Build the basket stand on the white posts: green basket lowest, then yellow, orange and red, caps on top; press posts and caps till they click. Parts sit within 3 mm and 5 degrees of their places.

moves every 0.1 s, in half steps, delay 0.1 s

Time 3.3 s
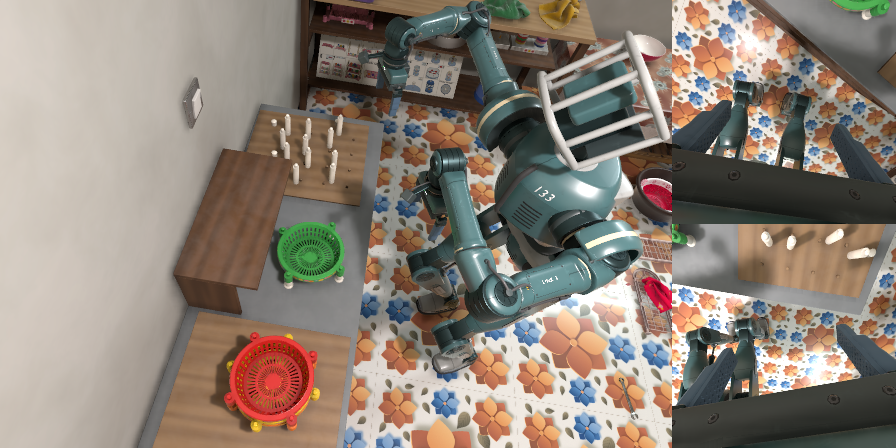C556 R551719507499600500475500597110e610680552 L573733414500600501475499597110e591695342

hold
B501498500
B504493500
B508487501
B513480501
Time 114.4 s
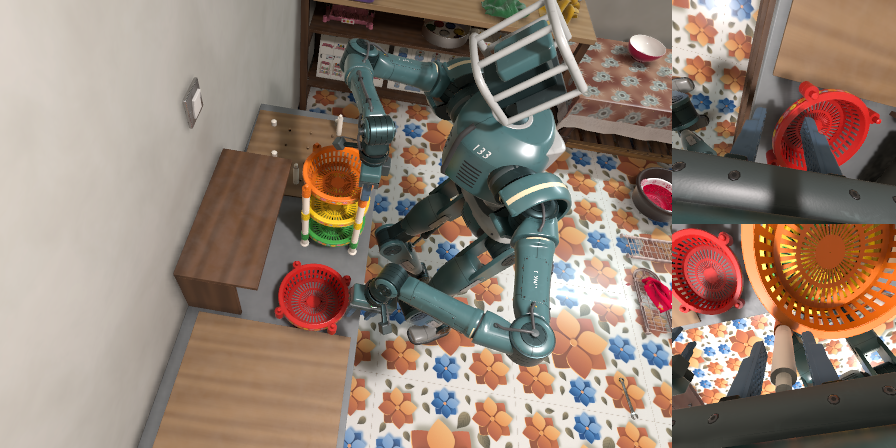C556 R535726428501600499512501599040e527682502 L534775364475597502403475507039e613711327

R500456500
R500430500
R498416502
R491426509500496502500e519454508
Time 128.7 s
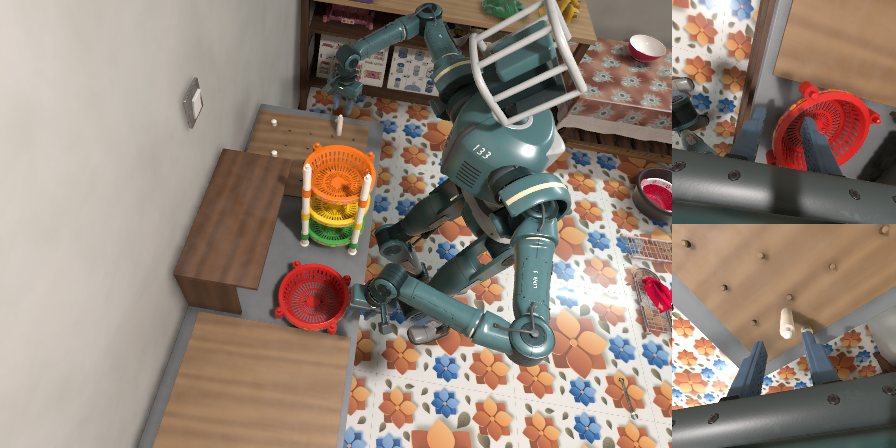C556 R524773554500600501413500550040e588704589 L533775364475597502403475507039e613711327

hold
hold
R498516504
R497536508498500500500
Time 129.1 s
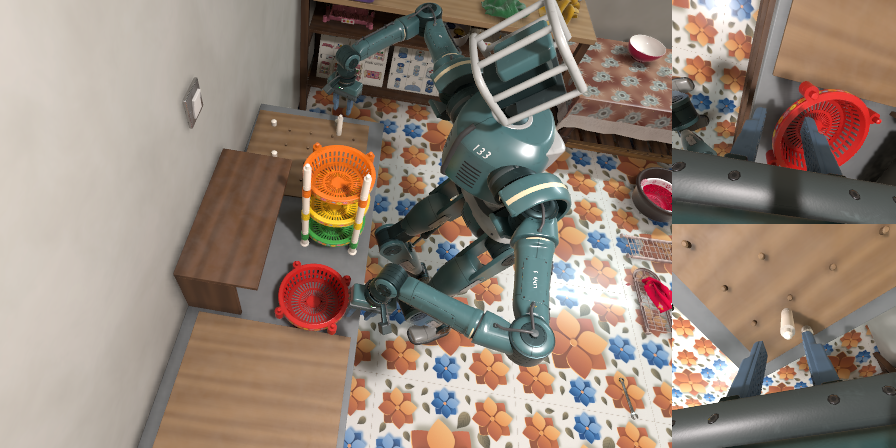C556 R524773553500600501413500550040e588704589 L533775364475597502403475507039e613711327

R497556506
R498568504
R500572500
R502566500
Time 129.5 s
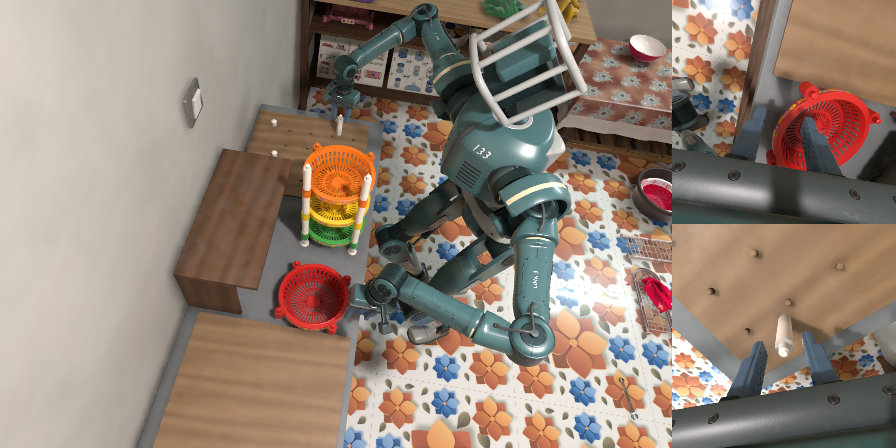C556 R523785554500600500413500550040e585704588 L534775364475597502403475507039e613711327

R500550500
R500536500
R500518500
R500506500
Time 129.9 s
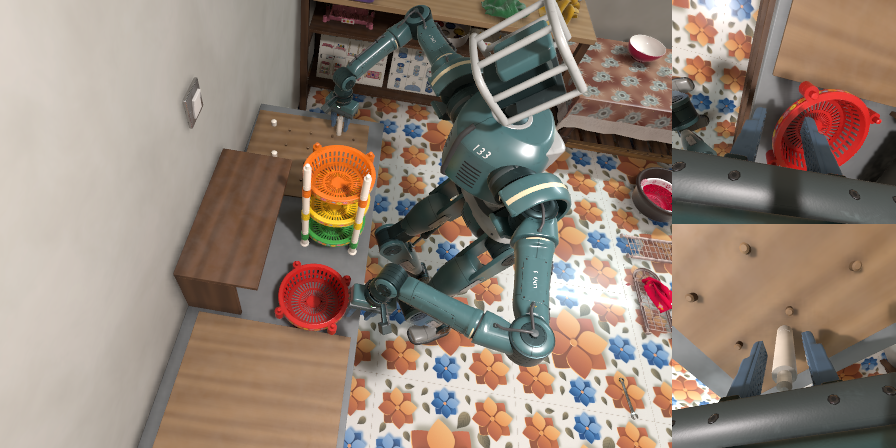C556 R523795554500600500413500550040e581706588 L533775364475597502403475507039e613711327

hold
R500500500500500500460
hold
hold
hold
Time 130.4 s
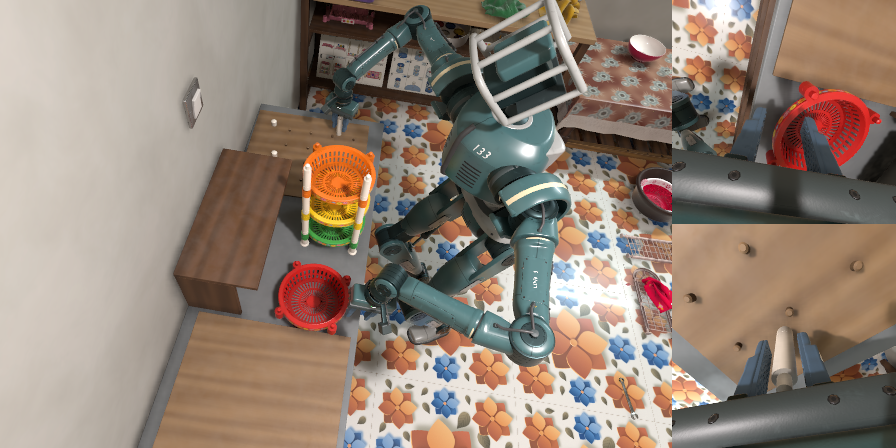C556 R523795554500600500413500550025e581706587 L534775364475597502403475507039e613711327

hold
hold
R500488498
R500468496
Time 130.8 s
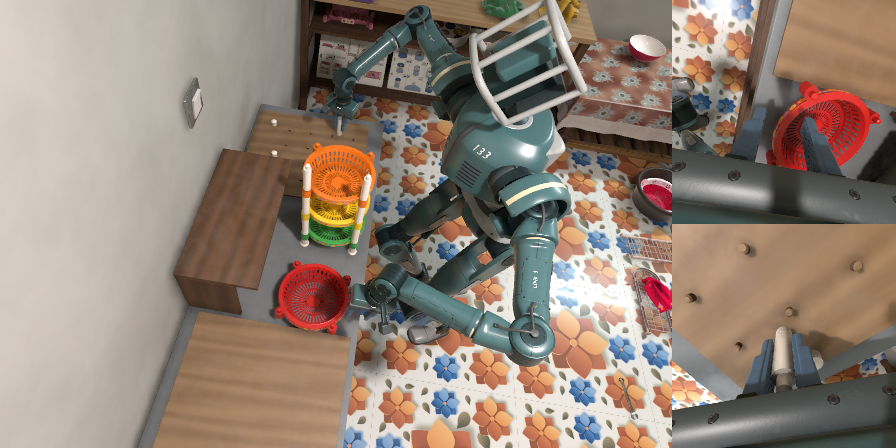C556 R523795554500600500413500550019e581706587 L533775364475597502403475507039e613711327

R504446480
R508430457
R512422435
R516424421
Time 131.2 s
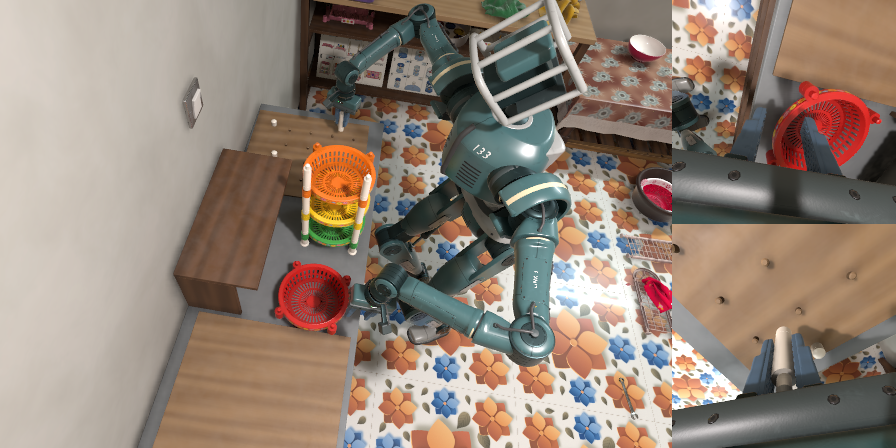C556 R524783548500600500413500550019e583705588 L534775364475597502403475507039e613711327

R516426413
R517428411
R517428411500500500500
R517428411
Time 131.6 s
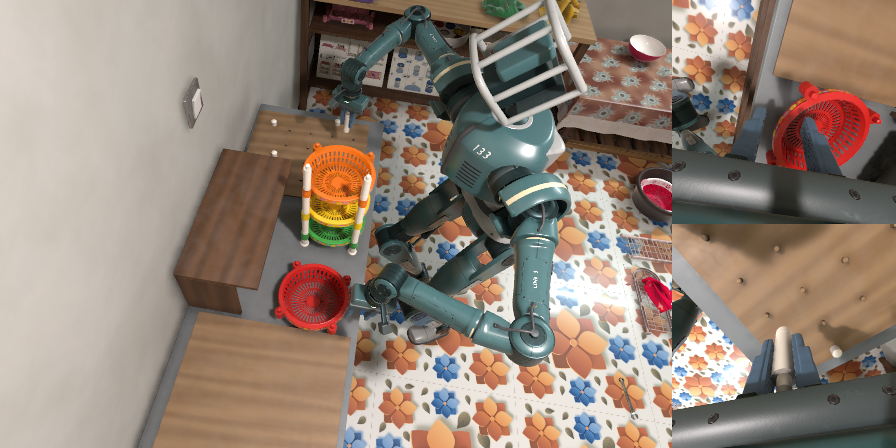C556 R528767530500600500413500550019e578705587 L534775364475597502403475507039e613711327

R517428411e428494471 Le500500498
R516428413
R514426413
R517428411
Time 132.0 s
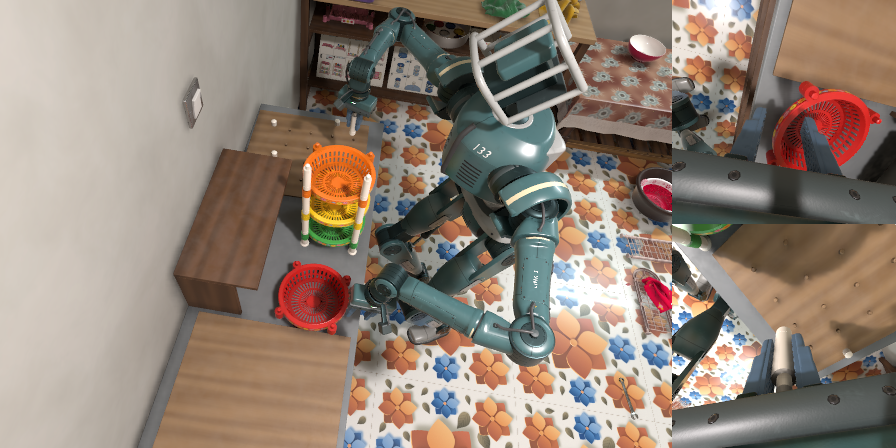C556 R531752512500600500413500550019e564705581 L534775364475597502403475507039e613711327

R516430413500500500500e416470436
R517428411e419460428
R517428411e425454420
R515428411
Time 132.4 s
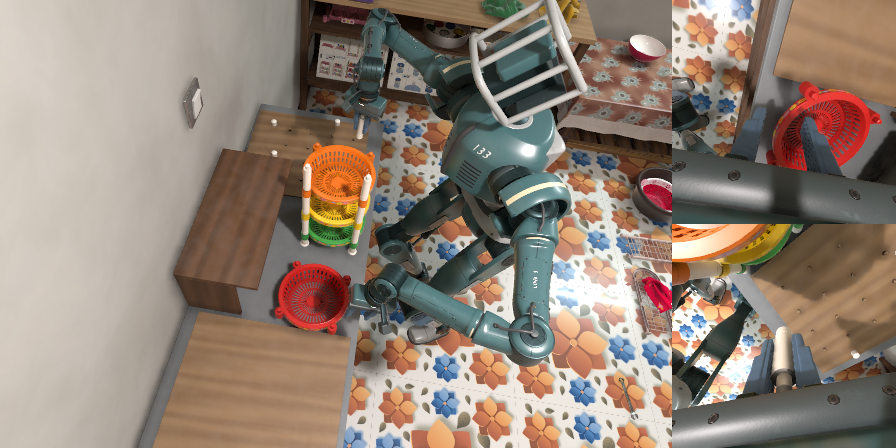C556 R535737493500600500413500550019e547699568 L534775364475597501403475507039e613711327

R515428411500500500500
R517426411
R516434417e474428417
R513444429e489432431
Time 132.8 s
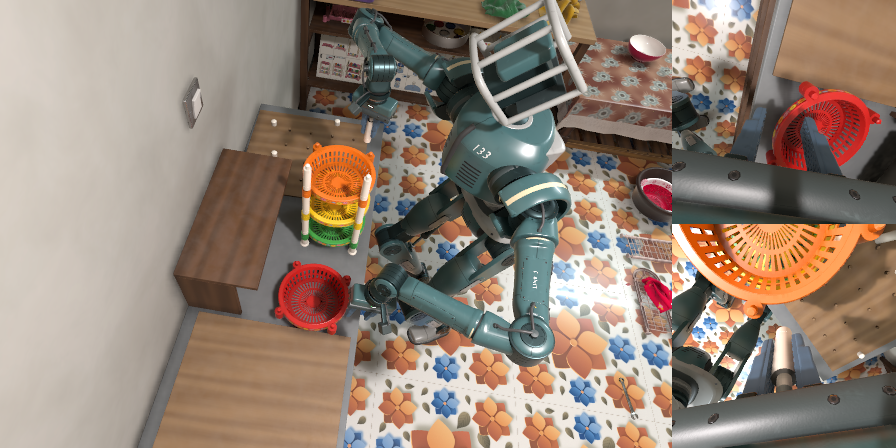C556 R539721475500600500413500549019e534689549 L533775364475597501403475507039e613712327

R509464447
R505490468
R502504484
hold
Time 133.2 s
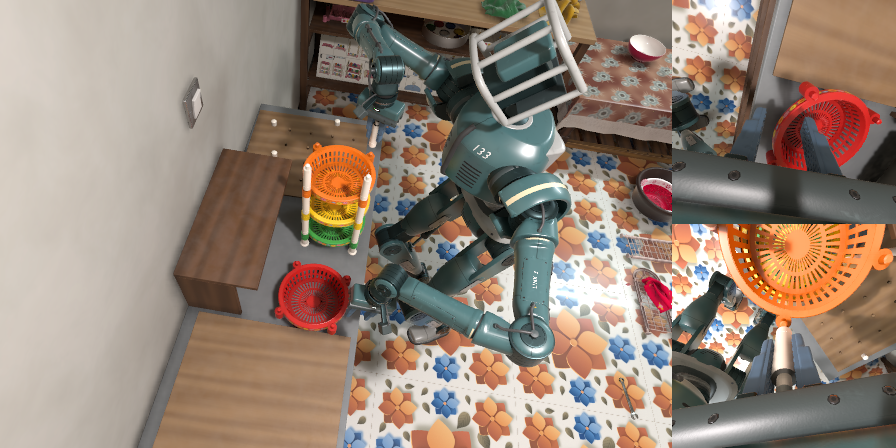C556 R540715465500600500413500549019e532679537 L533775364475597502403475507039e613712327

hold
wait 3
R500502502
hold
hold
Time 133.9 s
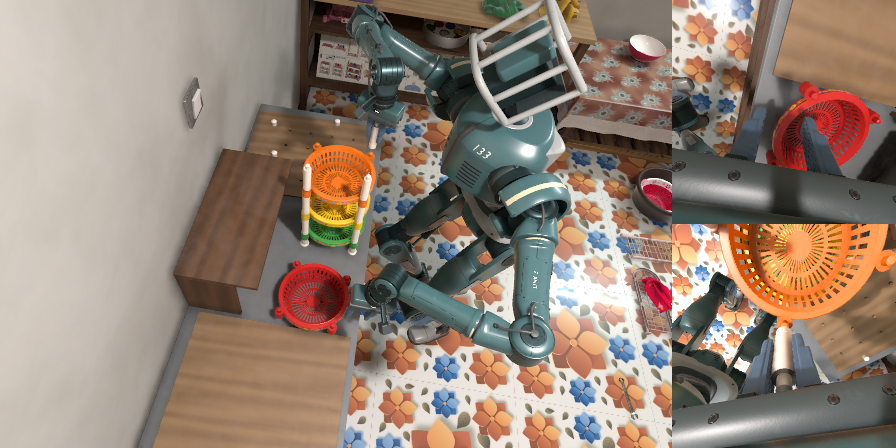C556 R540716465500600500413500549019e532679537 L534775364475597502403475507039e613712327

hold
R502514502
R502528504
R502532504
R502526502
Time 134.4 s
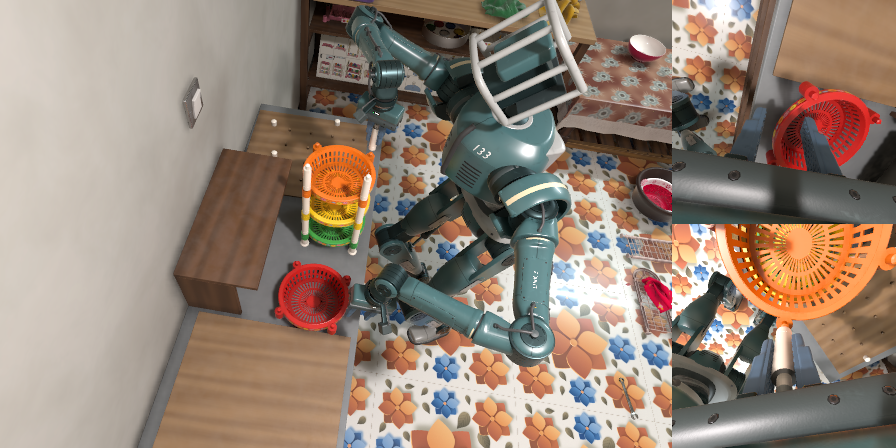C556 R541719465500600500413500549019e531681538 L534775364475597502403475507039e613712327

R500522500
R500522500
R500524502
R500526500
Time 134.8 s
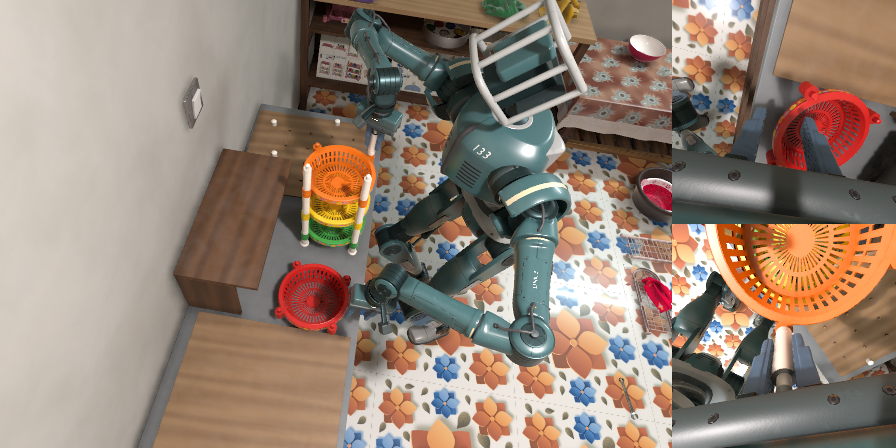C556 R541724466500600500413500550019e531683539 L534775364475597502403475507039e613712327

R500526500
R500530500
R500530500
hold
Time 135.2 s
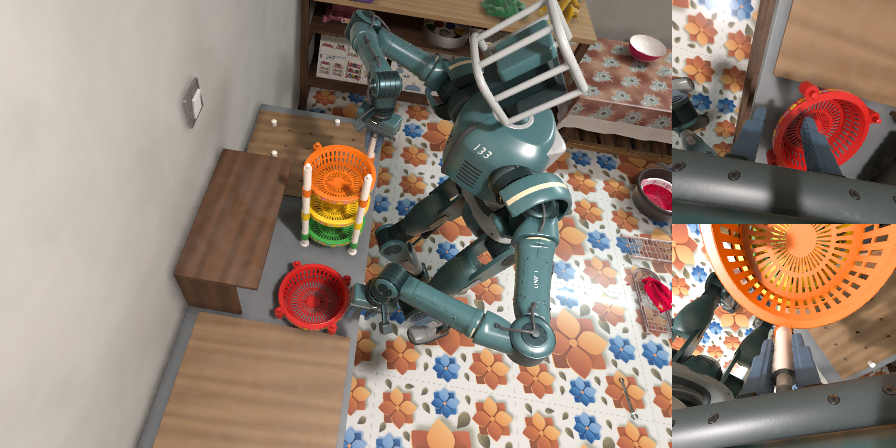C556 R541726466500600499413500550019e530685539 L534775364475597502403475507039e613711327

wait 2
R500516502
R500502502502500498521
R500500500
R500498500500500500500
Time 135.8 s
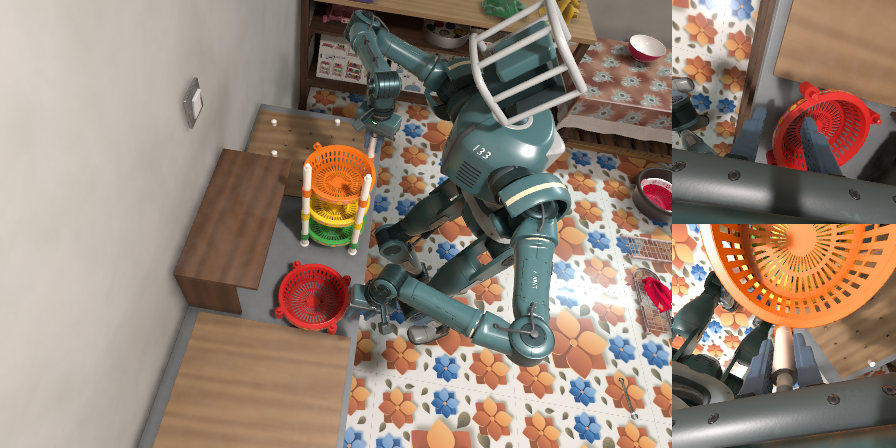C556 R541726466500600500413500550026e530685539 L533775364475597502403475507039e613712327

R500498500
hold
hold
R500496500
R500478500
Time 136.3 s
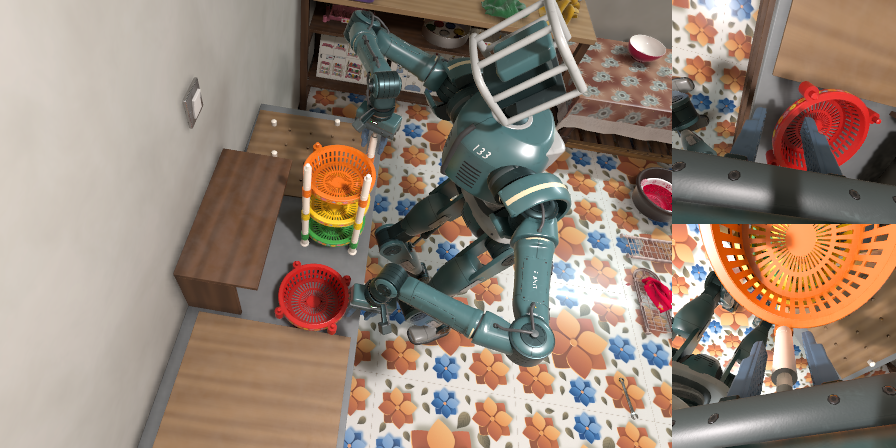C556 R541726466500600500413500550040e530685539 L533775364475597502403475507039e613712327

R500456500e508472499
R500430498
R496416500e519446494
R483426506500498500500e522452504
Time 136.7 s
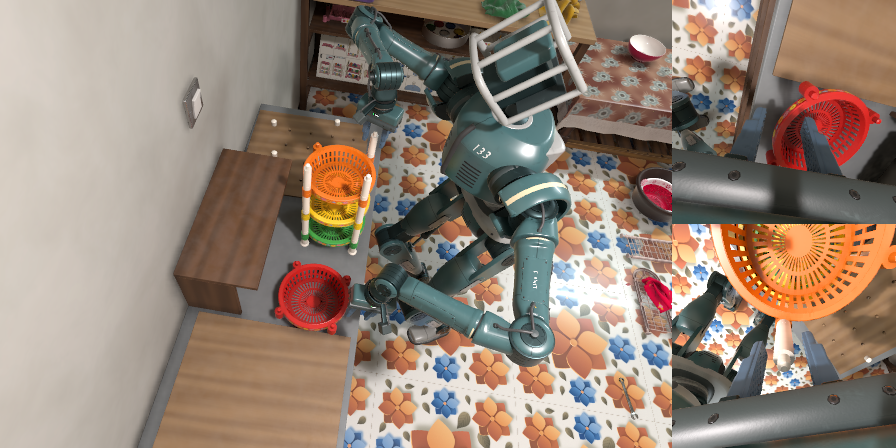C556 R541718466500600500413500550040e532680538 L534775364475597502403475507039e613712327

R469448513498496502500e519472514
R462476516498494502500e514488519
R458496516498494500500e512494521
R446514521496492502500e505512527
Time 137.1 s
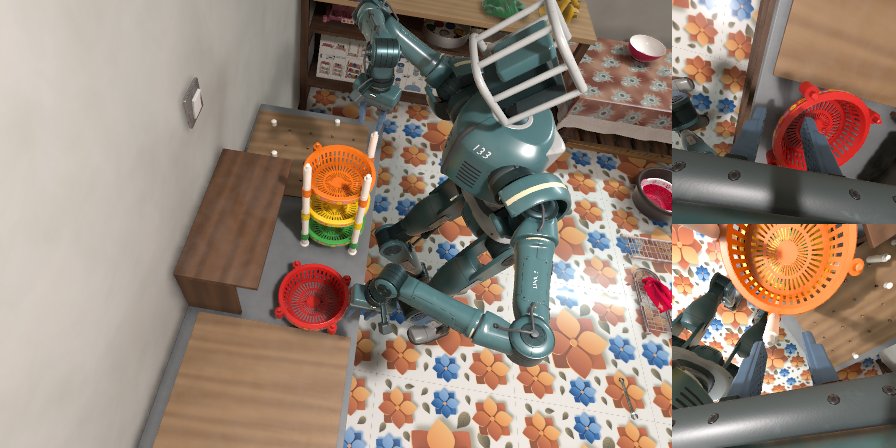C556 R536706468499600499412500547040e536673540 L534775364475597502403475507039e613712327

R431534528494490501500e501532532
R423556531494488501500
R419570532494488503500
R419574532494486503500
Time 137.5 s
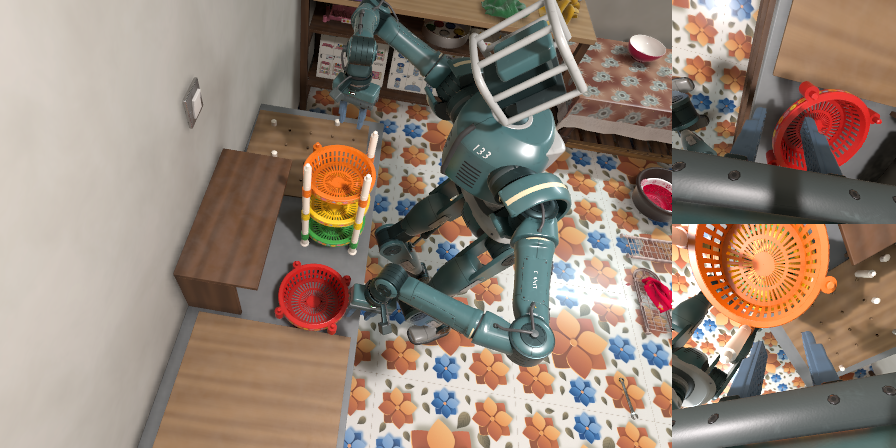C556 R522712473499600495409501541040e536678546 L534775364475597502403475507039e613712327

R417576532492486503500
R419578532494488503500
R421578531494488503500
R423578531494488501500
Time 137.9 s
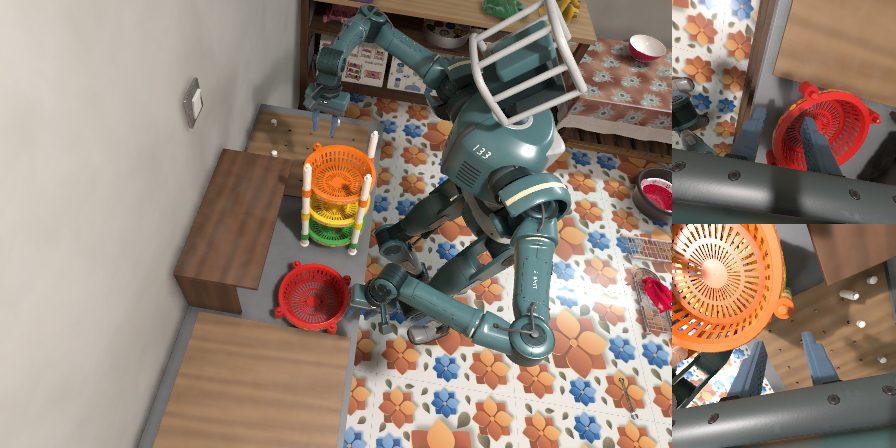C556 R505728480498599490405501532040e536689552 L533775364475597502403475507039e613712327

R423580531494488501500
R425582529494488503500
R423584529494488503500
R425584529494490503500
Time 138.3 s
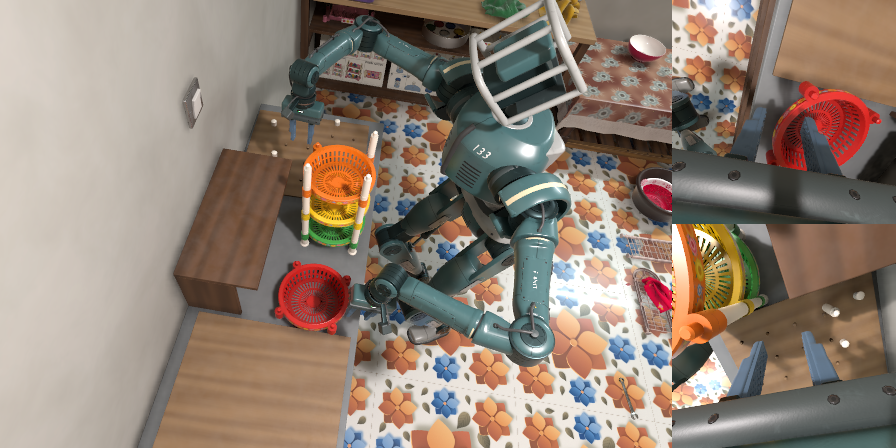C556 R489745486498599485403501524040e535698554 L534775364475597502403475507039e613712327

R427582527494490503500
R431580526494488503500
R436576522496490504500e483530470
R456562514498494502500e490520477
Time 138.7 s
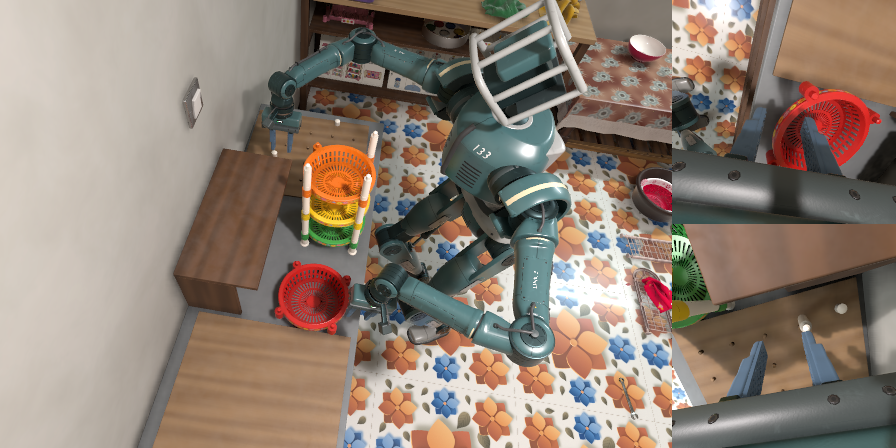C556 R473763493498598481401501516040e533707550 L534775364475597502403475507039e613712327

R475544508498496502500
R492524501
hold
hold
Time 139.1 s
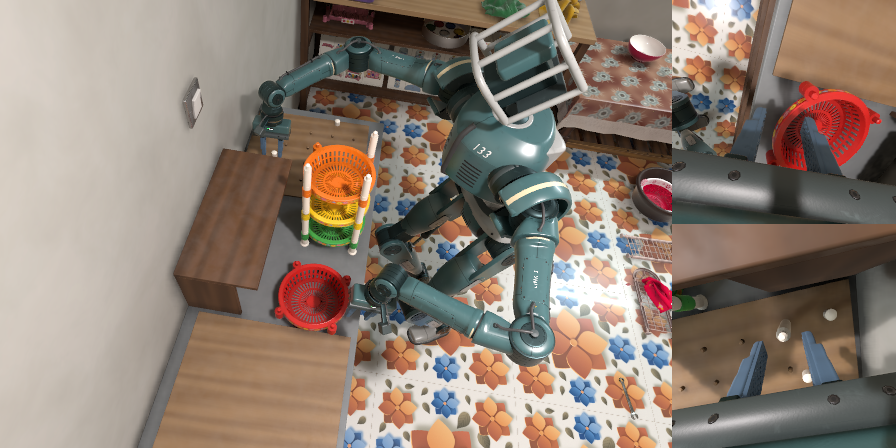C556 R467773495497598479401500513040e531710547 L533775364475597502403475507039e613711327

hold
hold
hold
R500516496
R501534492
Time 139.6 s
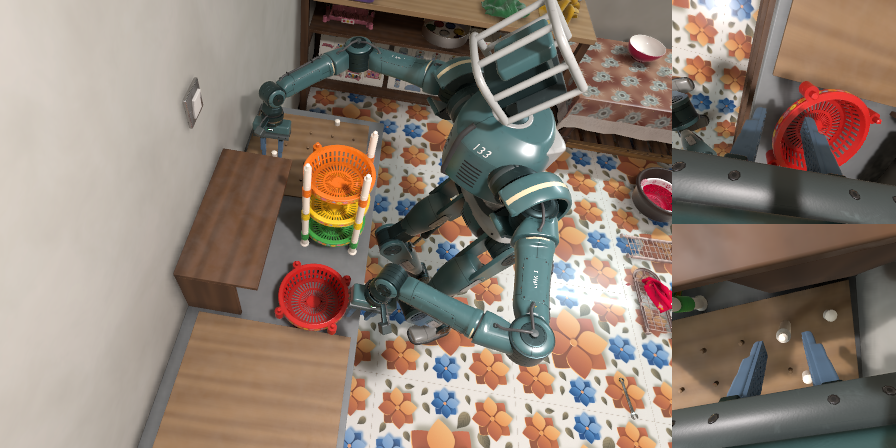C556 R467773495497598479401500513040e531710547 L534775364475597502403475507039e613711327

R503554492
R500566496
R500570500
R500564500
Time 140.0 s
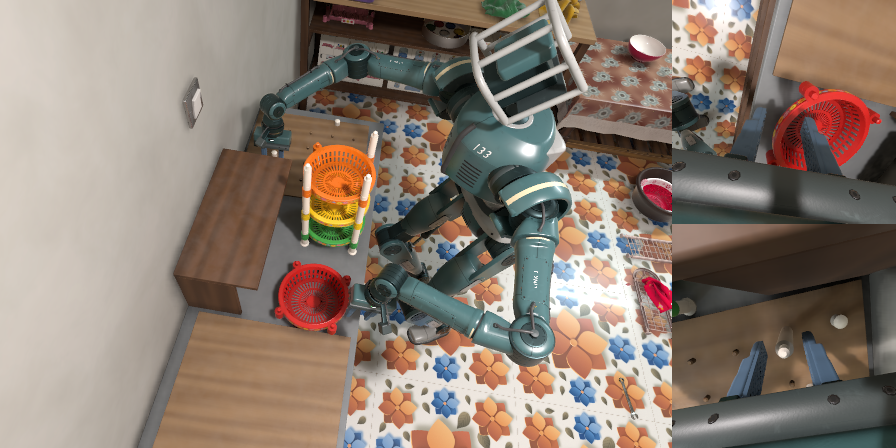C556 R467785494497598480401500513040e531715545 L534775364475597502403475507039e613711327

R500550498
R500536500
R500518500
hold
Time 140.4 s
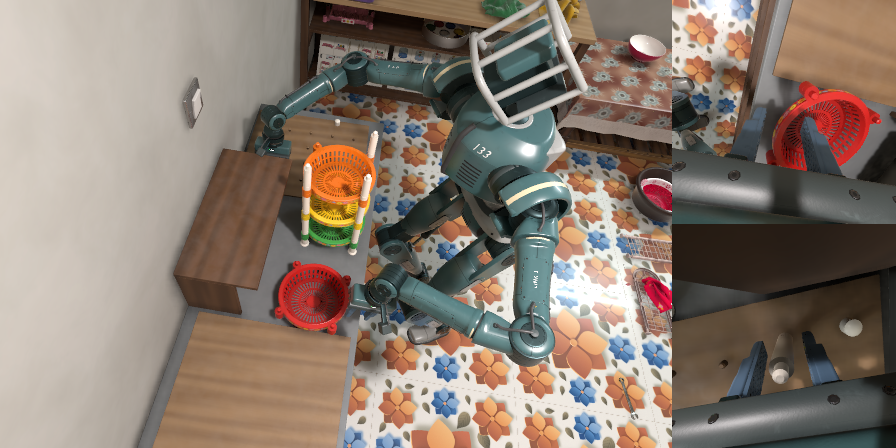C556 R467794494497598480401500513040e531720543 L533775364475597502403475507039e613711327

hold
R500498500500500500460
hold
hold
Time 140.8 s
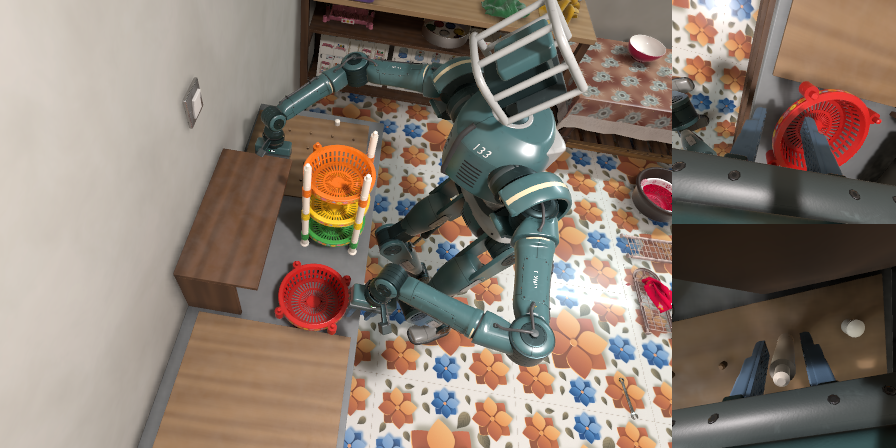C556 R467794494497598480401500513031e531721542 L533775364475597502403475507039e613711327

hold
hold
hold
R500496500
R500480500
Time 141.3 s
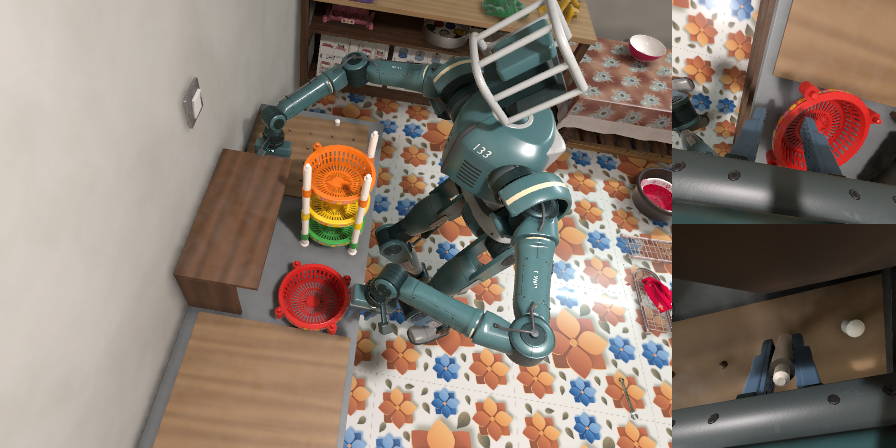C556 R467794494497598480401500513019e531721543 L534775364475597502403475507039e613711327

R500458500e495472508
R500430500
R504408498
R509394495
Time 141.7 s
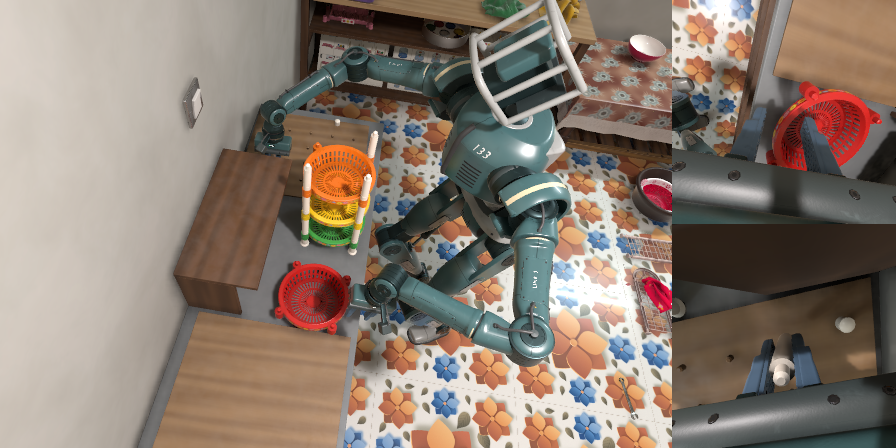C556 R467786493497598480401499513018e530716544 L534775364475597502403475507039e613712327

R515392491
R526394482500500498500
R534398477e507454513 Le500498500
R541400474
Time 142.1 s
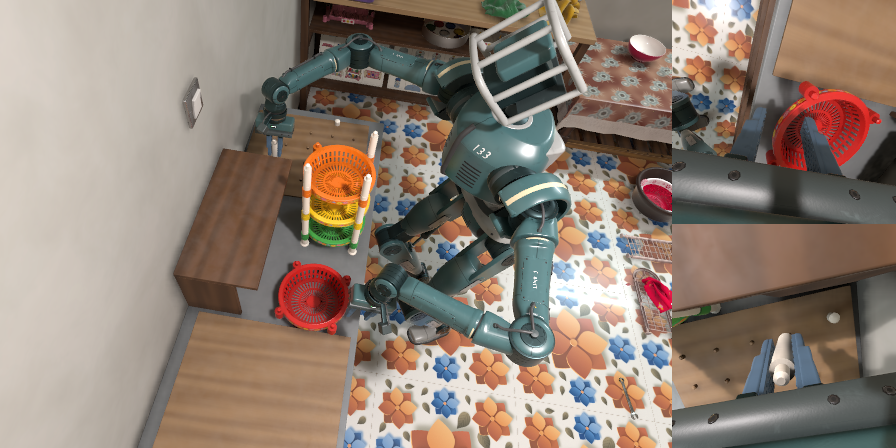C556 R471764491497598479401500513018e532708548 L533775364475597502403475507039e613712327

R545402472
R549404469
R549408467
R554412463e504458496
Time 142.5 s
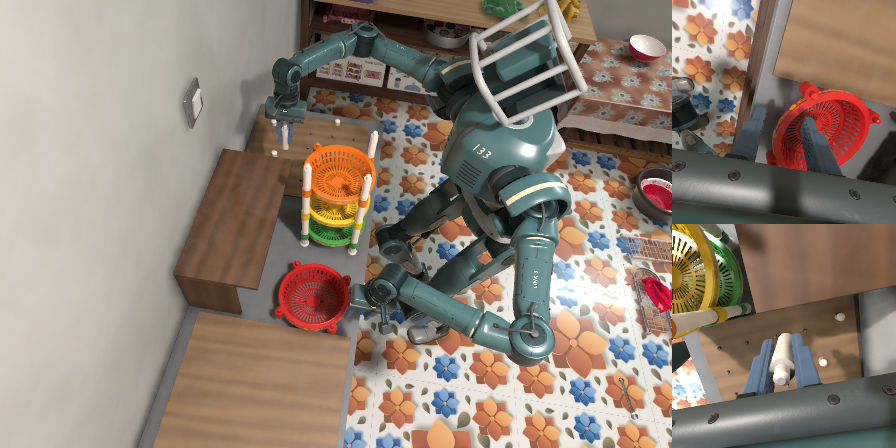C556 R480743486497598479401500513018e533699550 L533775364475597502403475507039e613711327

R560414460500500500500
R562418460
R562420460
R556434463
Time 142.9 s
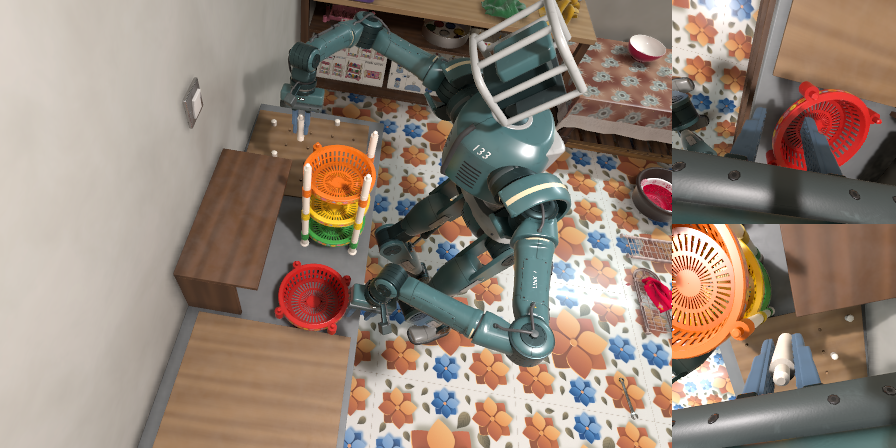C556 R492725478497598479401500513018e534691549 L534775364475597502403475507039e613712327

R547452468
R532478477
R519500488
R509508495
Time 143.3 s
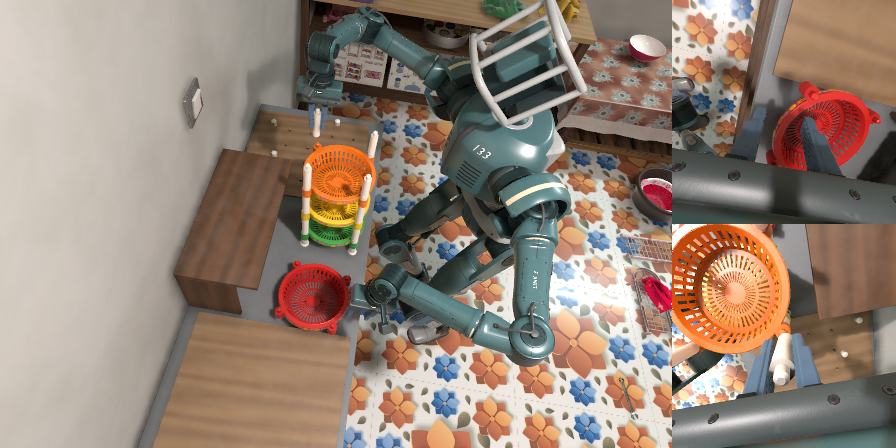C556 R502715471497598479401500513018e533686546 L534775364475597502403475507039e613712327

hold
hold
hold
R498516502
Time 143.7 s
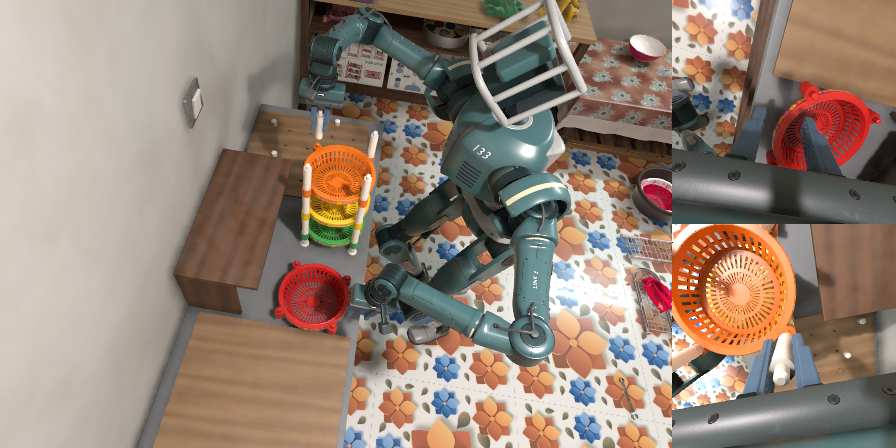C556 R503716470498598479401500513018e533686546 L534775364475597502403475507039e613712327

R498530504
R498534504
R498528502
R500526500
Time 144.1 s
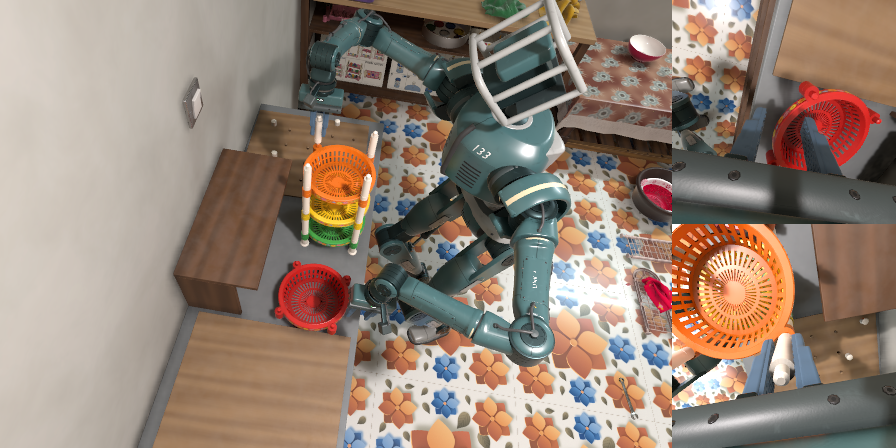C556 R503721471498598479401500513018e533689547 L533775364475597502403475507039e613712327

R500526500e501504506
R500526500
R500528500
R500532500
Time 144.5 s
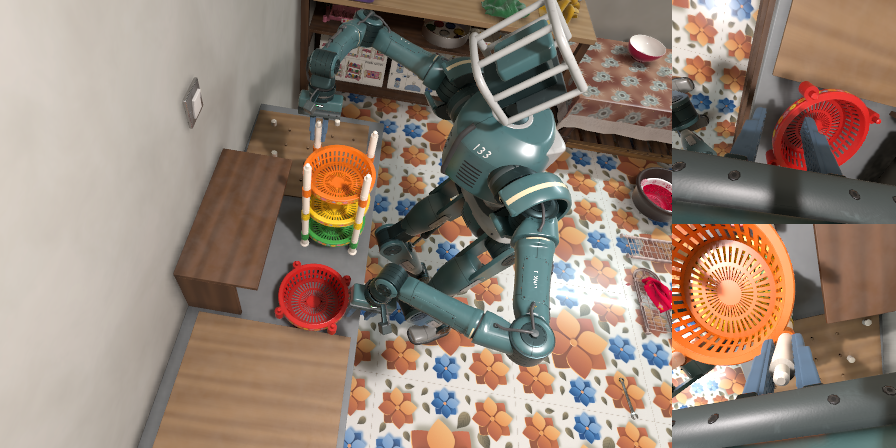C556 R503725471497598479401500513018e533690549 L534775364475597502403475507039e613711327

R500542500
R500542500
R500542500
hold
hold
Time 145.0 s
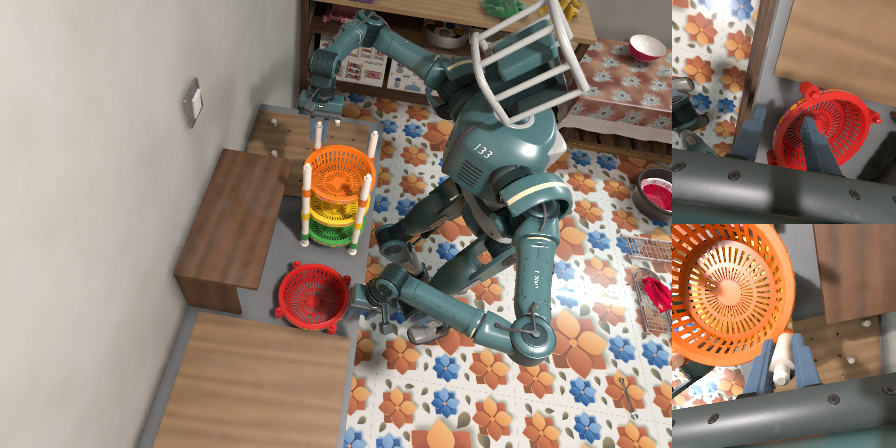C556 R503726471496598479401499513018e533691549 L534775364475597502403475507039e613711327

R500522500 L493490507
R500504500502500498521 L490482517
R500500500 L486494537500502498500
L484514557
L481530573
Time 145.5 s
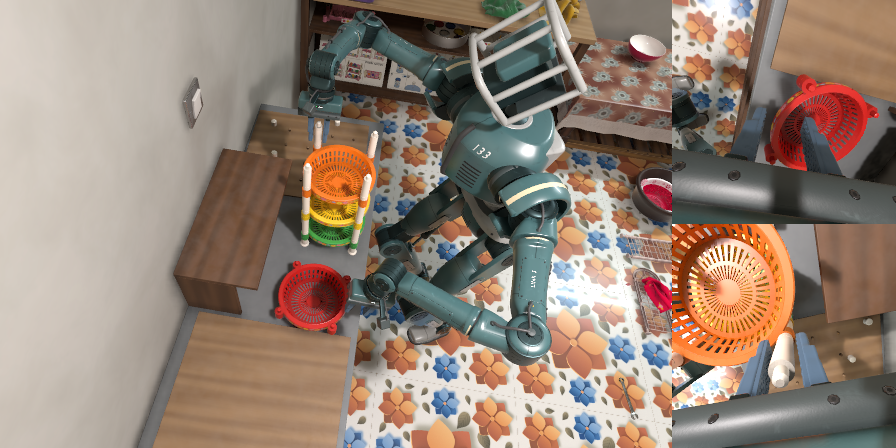C556 R503726471498598480401500513032e533691548 L532773367476597502403476507039e610711327

R498496500 L479536576
R498478500 L482536559
R500456500 L491534533
R500430500 L497520512
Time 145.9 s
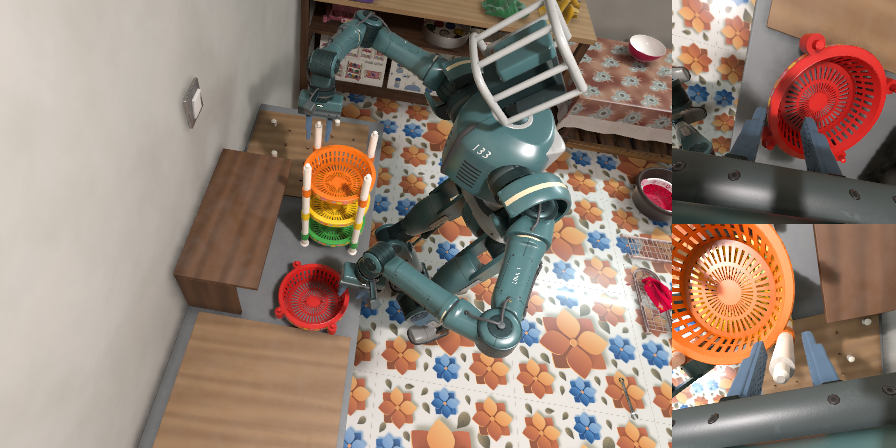C556 R503724471497598479401500513039e533690548 L528780382476597502403476507039e598715332

R498414502e504458482 L500508504
R489426513502496500500 L500500500500502500500
R481454526504492500500
R477482534504492500500 L498500500500500500500
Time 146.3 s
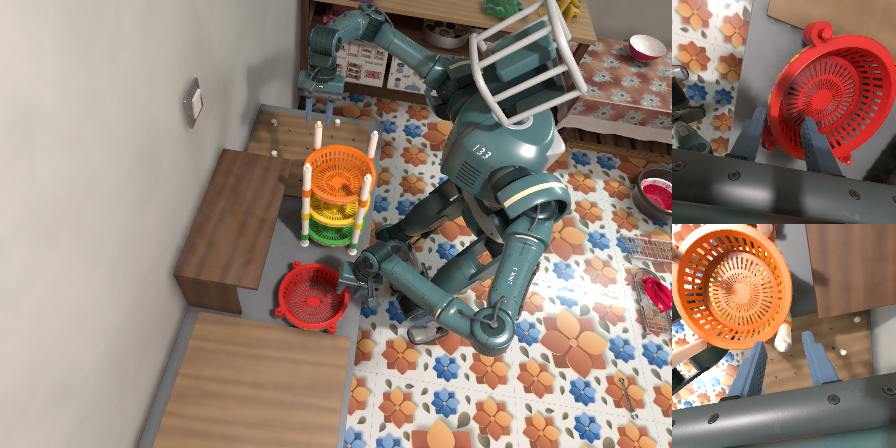C556 R502709472497598480401500512039e534683545 L528783383476597502403476508039e597717333

R474500538504492500500
R470524541504488500500
R465548547506484501500
R463576553508484501500
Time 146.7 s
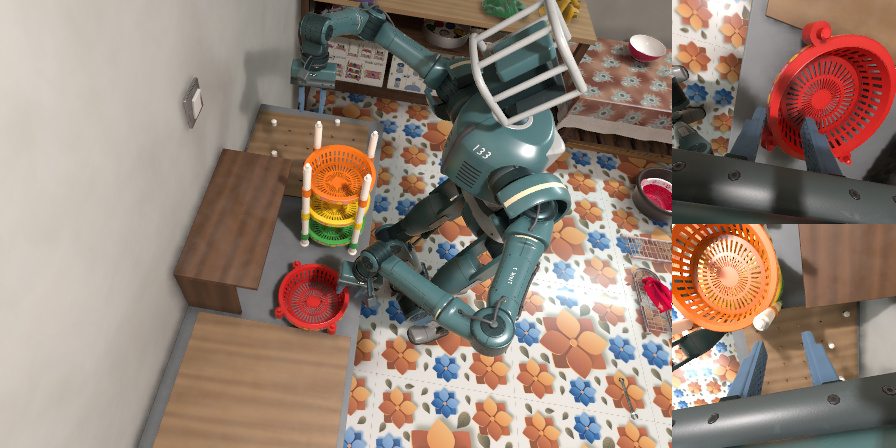C556 R497708479498598482400499505039e534684547 L528783383476597502403476508039e597717333

R463592553506484501500e507538531
R463600553506484501500e507540529
R463600555506484501500e508538525
R463598553506486501500e506536519
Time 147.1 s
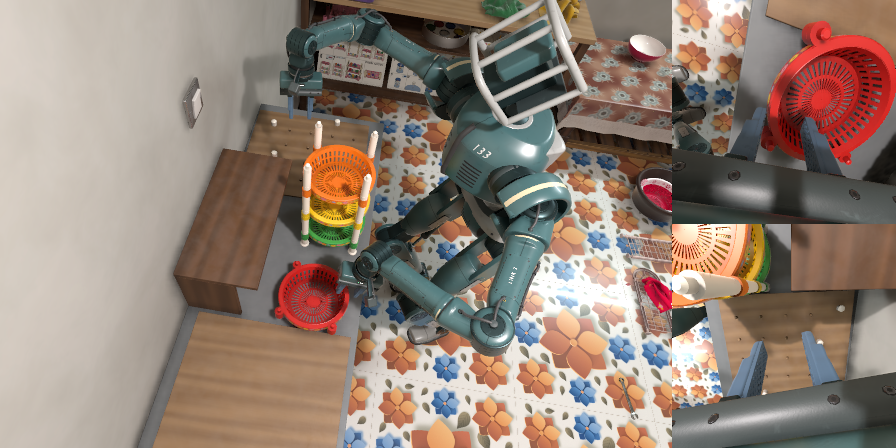C556 R489726490500599487400499493039e535692553 L528783383476597502403476508039e597717333

R463598553506486501500
R463598553506484501500
R463598553506484503500
R463600553508484503500
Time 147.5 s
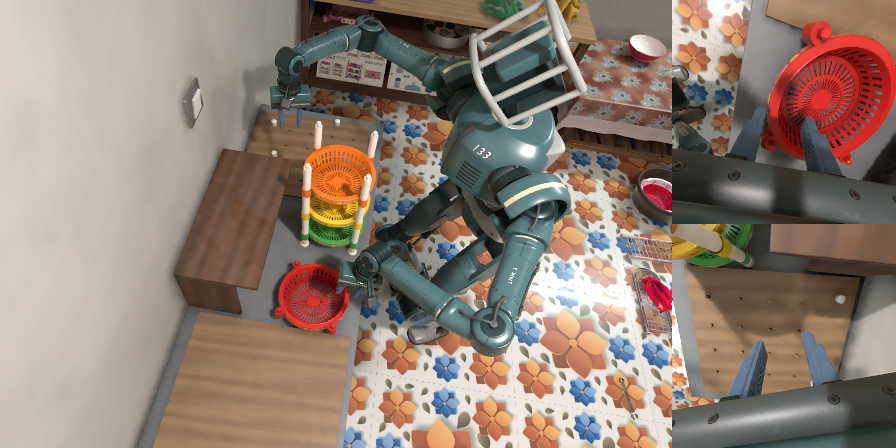C556 R481746501501600491402499482039e536700555 L528783383476597502403476508039e597717333

R463598553508484503500
R461600552506484501500e495528491
R461598554506486501500
R463590549506486503500
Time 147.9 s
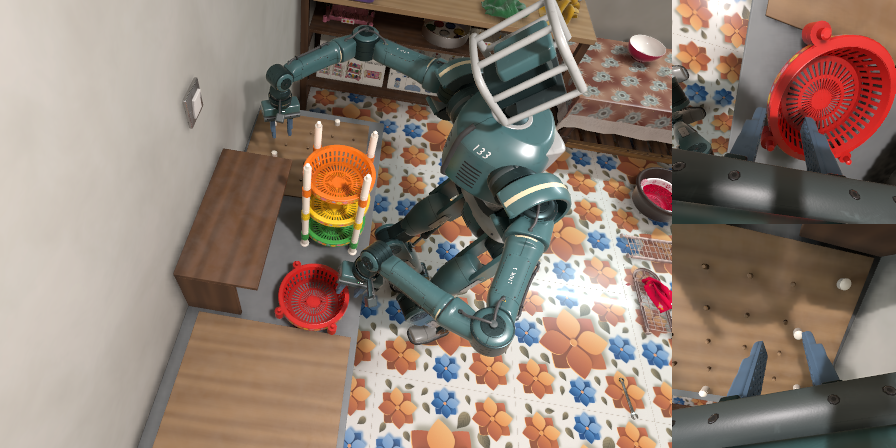C556 R473767513501600496404499471039e535707555 L528783383476597502403476508039e597717333

R470584543506486503500
R479566530504490502500
R486548517
R493524505
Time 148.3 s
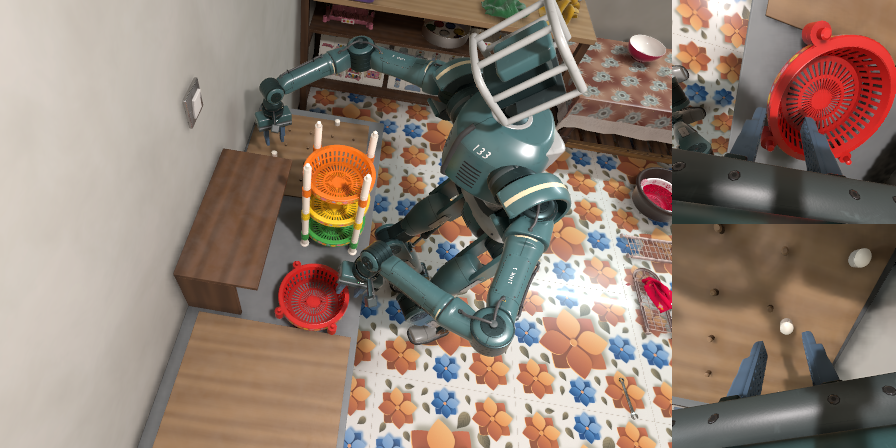C556 R467785522500600500408500462039e534714551 L528783383476597502403476508039e597717333

R498508500500500500500
hold
hold
L502516500
